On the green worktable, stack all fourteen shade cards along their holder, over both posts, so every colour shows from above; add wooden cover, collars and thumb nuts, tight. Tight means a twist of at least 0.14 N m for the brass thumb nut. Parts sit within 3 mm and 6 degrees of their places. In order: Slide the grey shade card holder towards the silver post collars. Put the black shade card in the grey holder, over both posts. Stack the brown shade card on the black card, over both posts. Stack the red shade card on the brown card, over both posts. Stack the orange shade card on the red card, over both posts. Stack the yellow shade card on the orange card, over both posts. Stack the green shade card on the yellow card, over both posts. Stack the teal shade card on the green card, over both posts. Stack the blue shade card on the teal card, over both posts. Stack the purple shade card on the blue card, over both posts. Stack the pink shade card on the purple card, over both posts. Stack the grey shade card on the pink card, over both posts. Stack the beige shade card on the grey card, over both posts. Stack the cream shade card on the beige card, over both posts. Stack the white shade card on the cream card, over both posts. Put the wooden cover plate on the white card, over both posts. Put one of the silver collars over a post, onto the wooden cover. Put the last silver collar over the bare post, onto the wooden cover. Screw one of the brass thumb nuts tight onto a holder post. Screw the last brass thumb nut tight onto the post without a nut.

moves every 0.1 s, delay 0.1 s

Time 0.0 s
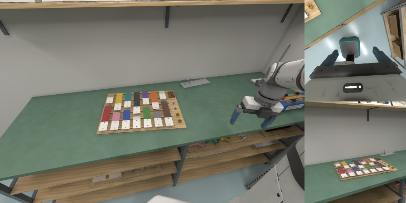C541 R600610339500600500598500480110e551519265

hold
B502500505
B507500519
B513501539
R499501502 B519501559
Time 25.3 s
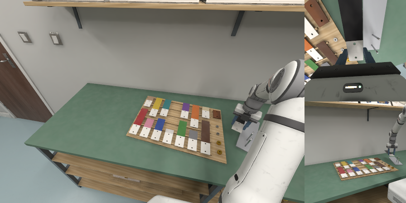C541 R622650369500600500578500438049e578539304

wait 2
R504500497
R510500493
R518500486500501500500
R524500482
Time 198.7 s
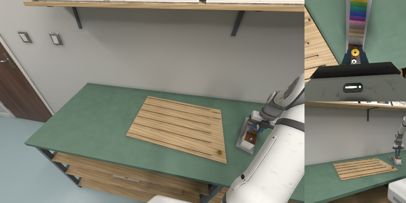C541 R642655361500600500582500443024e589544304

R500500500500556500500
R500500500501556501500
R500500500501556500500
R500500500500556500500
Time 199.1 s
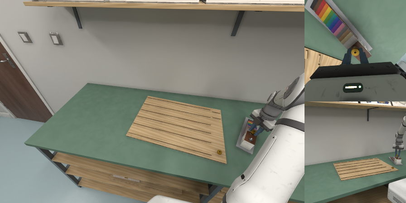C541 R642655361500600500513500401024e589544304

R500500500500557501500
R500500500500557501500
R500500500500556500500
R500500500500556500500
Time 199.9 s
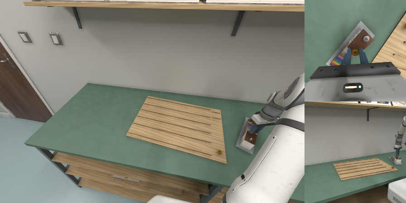C541 R642655361500600500400500497024e589544304

R500500500500535500514
R500500500500519500509
hold
R500500500500501500500
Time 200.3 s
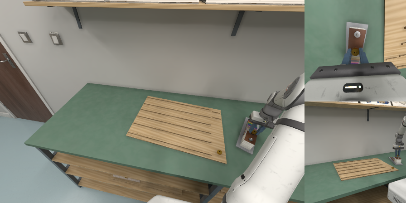C541 R642655361500600500412500547024e589544304

hold
hold
hold
hold
R500499500500487500500
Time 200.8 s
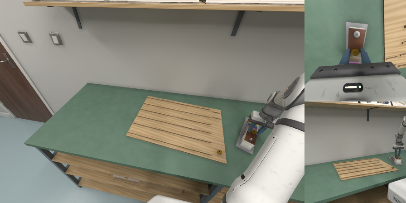C541 R642655361500600500412500548033e589544304

R500499500500473500500
R500500500500459500500
R500500500500449500500
R500500500500444500500
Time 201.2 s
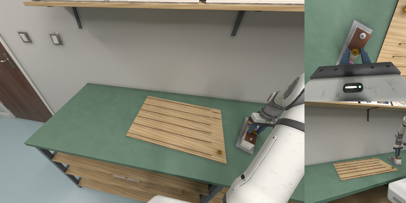C541 R642655361500600500400500504033e589544304

R500500500500444500500
R500500500500444500500
R500500500500443500500
R500500499500443500500
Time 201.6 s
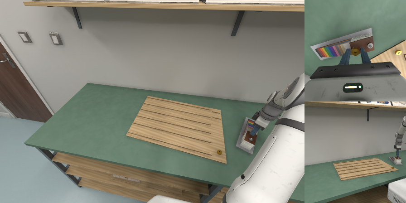C541 R642655361500600500430500428033e589544304

R500500499500444500500
R500499500501444500500
R500499500501443500500
R500500500500443499500
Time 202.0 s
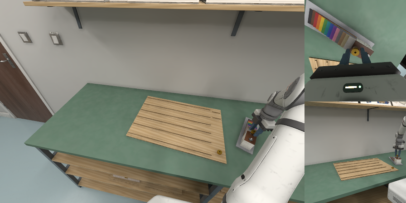C541 R642655361500600500507501400033e589544304

R500500500500444499500
R499500500500444500500
R500500499500443500500
R500500500500443499500
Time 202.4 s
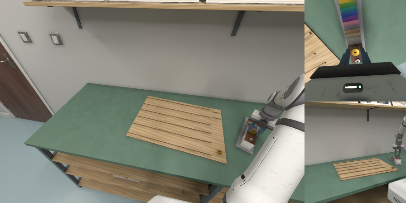C541 R642655361500600500579500438033e589544304

R500500500500444499500
R500499500500444500500
R500499500500443500500
R500500500500443499500
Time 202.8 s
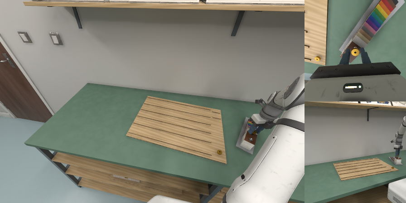C541 R642655361500600500598500517033e589544304

R500500500500444499500
R500500500500444500500
R500500500500443500500
R500500500500443500500
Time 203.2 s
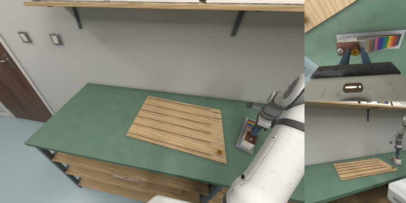C541 R642655361500600500553500585033e589544304

R500500500500445499500
R500500499501454500500
R500499499500466500500
R500499500500481500500
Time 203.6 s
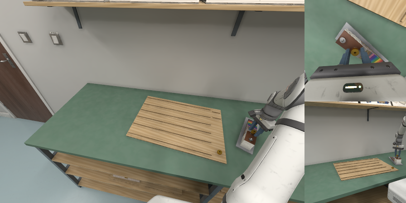C541 R642655361500600500482500598033e589544304

hold
hold
hold
R500500499500500500479
hold
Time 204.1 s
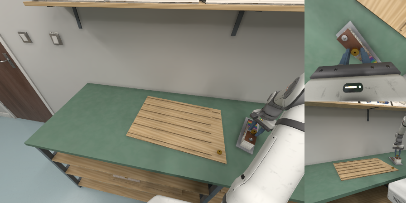C541 R642655362500600500471500596033e589544304

hold
hold
R500500500500507500500
R500500500500518500500
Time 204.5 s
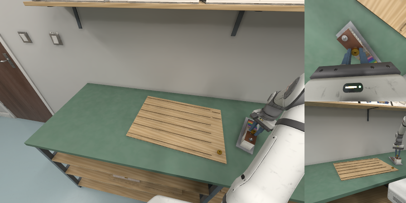C541 R642655361500600500471500596024e589544304

R500500500500531500500
R500500500500543500500
R500500500500550500500
R500500500500552500500
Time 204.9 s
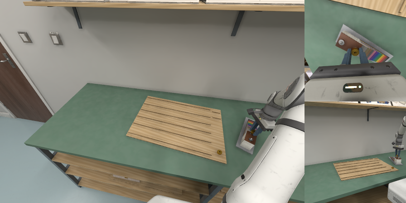C541 R642655361500600500514500599024e589544304

R500500500500553500500
R500500500500553501500
R500500500500553501500
R500499500500553500500
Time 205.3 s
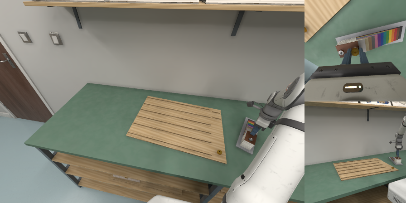C541 R642655361500600500580500561024e589544304

R500499500500552500500
R500499500500552501500
R500499500500553501500
R500499500500553501500
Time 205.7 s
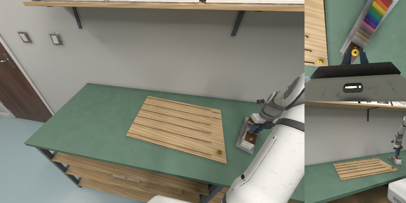C541 R642655361500600500599500487024e589544304

R500499500500553501500
R500499500500553500500
R500499500500552500500
R500499500501552500500
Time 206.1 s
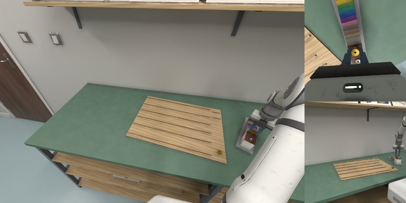C541 R642655361500600500561500421024e589544304

R500499500501553500500
R500499500500553501500
R499499500500552501500
R500499500500552500500
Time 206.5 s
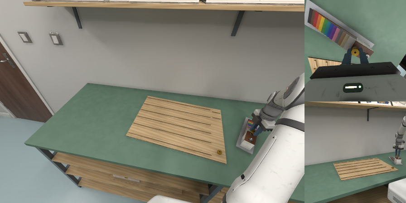C541 R642655361500600500488500401024e589544304

R500499500500553500500
R500499500500553500500
R500499500500553500500
R500499500500552500500
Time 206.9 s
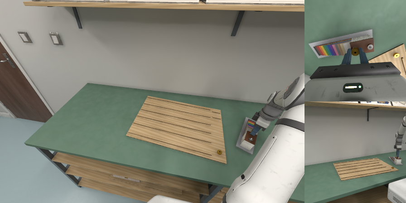C541 R642655361500600500421500438024e589544304

R500499500500552500500
R500499500500553500500
R500499500500548500500
R500499500500538500500
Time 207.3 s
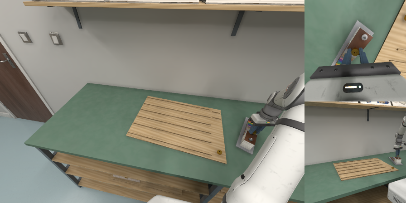C541 R642655361500600500401500511024e589544304

R500499500501525500514
R500499500501511500509
hold
hold
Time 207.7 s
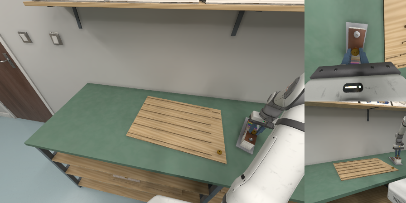C541 R642655361501600501413500549029e589544304

hold
hold
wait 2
R500500500500487500500
R500500500500473500500
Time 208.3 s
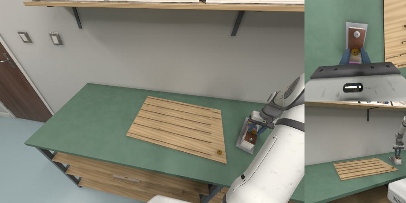C541 R642655361500600501412500547033e589544303

R500500500500459500500
R500500500500449500500
R500500500500445500500
R500500500500444499500
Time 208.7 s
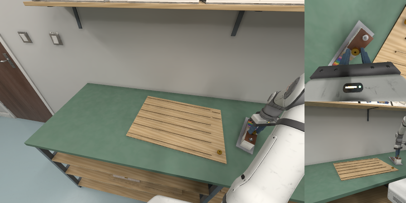C541 R642655361500600500401500484033e589544304

R500500500500443499500
R499499500500443500500
R500500500500444500500
R500500500500444500500
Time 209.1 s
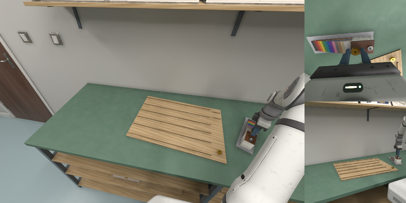C541 R642655362500600500446500416033e589544304

R500500499500443499500
R500500500500443499500
R500500500500444500500
R500500500500444500500
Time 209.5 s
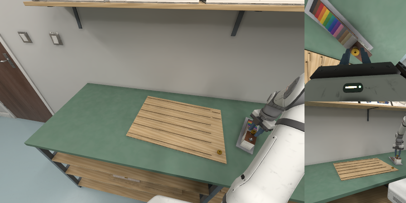C541 R642655362500600500527500404033e589544304

R500500499500444500500
R500499499500443499500
R500500500500443499500
R500500500500444500500
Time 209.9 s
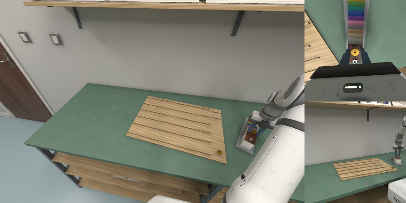C541 R642655361500600500590500456033e589544304

R500500500500444500500
R500500500500443499500
R500500500500443499500
R500499500500444500500
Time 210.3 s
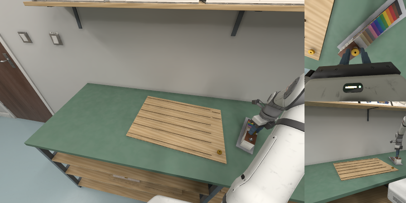C541 R642655361500600500593500537033e589544304

R500500500500444500500
R500500500500443499500
R500500500500443499500
R500500500500445500500
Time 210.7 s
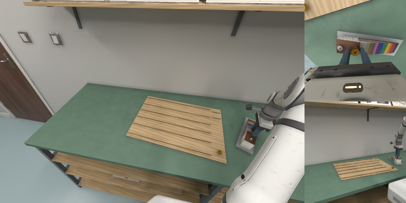C541 R642655361500600500534500594033e589544304

R500500500500454500500
R500500500500466500500
R500499499500481500500
hold
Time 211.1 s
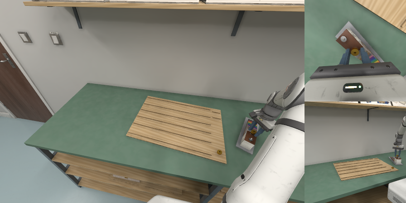C541 R642655361500600500475500597033e589545304

R500500500
hold
R500500500500500500479
hold
hold
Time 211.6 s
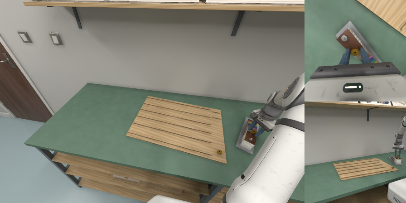C541 R642655361500600500472500596033e589545304

hold
R500500500500502500500
R500500500500512500500
R500500500500524500500
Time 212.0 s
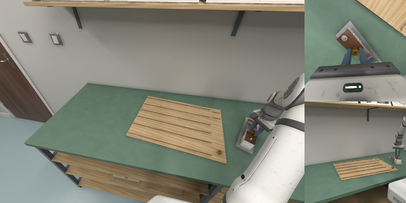C541 R642655361500600500473500596024e589544304

R500500500500538500500
R500500500500548500500
R500500500500551500500
R500500500500552500500
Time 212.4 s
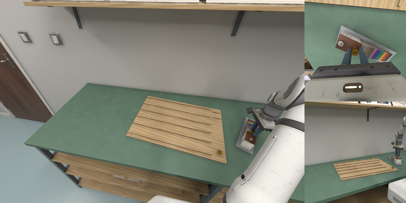C541 R642655361500600500525500597024e589544304

R500500500500553500500
R500500500500553500500
R500500500500552501500
R500499500500552501500
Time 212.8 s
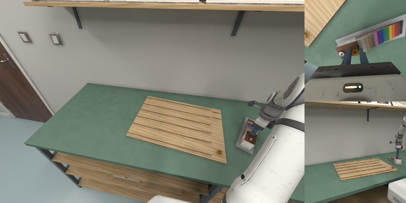C541 R642655361500600500586500552024e589544304

R500499500500552500500
R500499500500553500500
R500499500500553501500
R500499500500552501500
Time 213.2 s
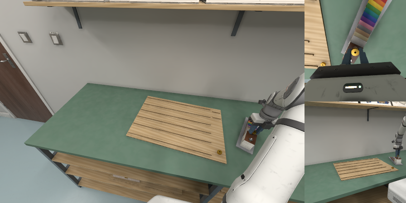C541 R642655361500600500597500477024e589544304

R500499500500552500500
R500499500500553500500
R500499500501553500500
R500499500501552500500
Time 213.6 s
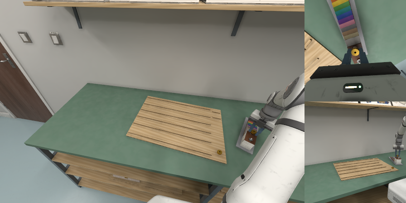C541 R642655361500600500553500415024e589544304

R500499500500552500500
R500499500500553501500
R500499500500553501500
R500499500500552500500
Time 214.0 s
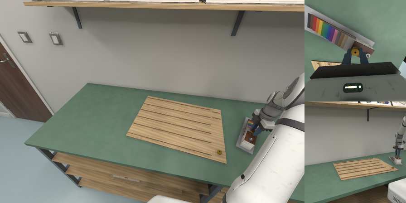C541 R642655361500600500478500402024e589544304

R500499500500552500500
R500499500500553500500
R500499500500553500500
R500499500500552500500
